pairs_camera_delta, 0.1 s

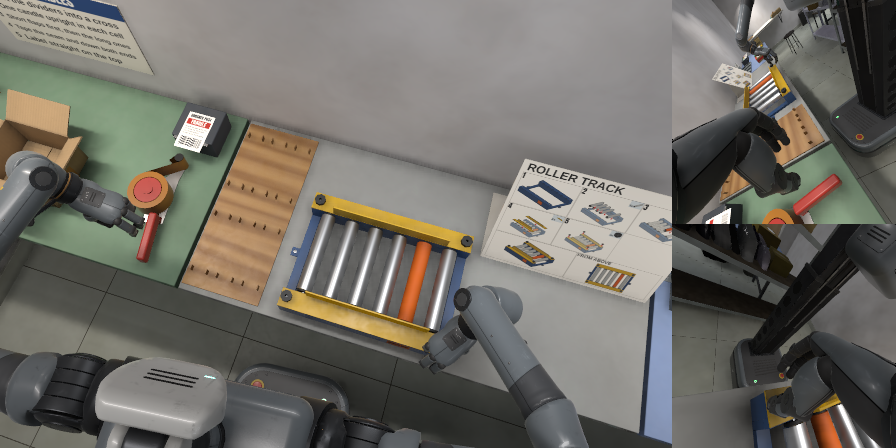R 239 298 1097, 1 37 93, -83 53 -20, 38, tips 17 17 124, 26 71 125, 6 71 125, -13 40 66. L -481 5 1087, 0 36 93, -98 -20 8, 43, tips 17 -17 124, 26 -76 125, 6 -76 125, -13 -40 66. Base. Camera 1221, -1 -36 -93

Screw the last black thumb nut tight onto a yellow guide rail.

R: position x=-20 y=+3 z=-1 rotation rx=+0.1 ry=-0.6 rz=-1.0 grip=-6 thumb thumb_x=+0 thumb_y=+6 thumb_z=+0 index index_x=+0 index_y=+0 index_z=+0 middle middle_x=+0 middle_y=-1 middle_z=+0 ring ring_x=+0 ring_y=+0 ring_z=+0 | L: position x=-1 y=+0 z=+0 rotation rx=+0.0 ry=+0.1 rz=+0.0 grip=-1 thumb thumb_x=+0 thumb_y=+0 thumb_z=+0 index index_x=+0 index_y=+0 index_z=+0 ring ring_x=+0 ring_y=+0 ring_z=+0 | base forward=+0 left=+0 turn_left=+0.0
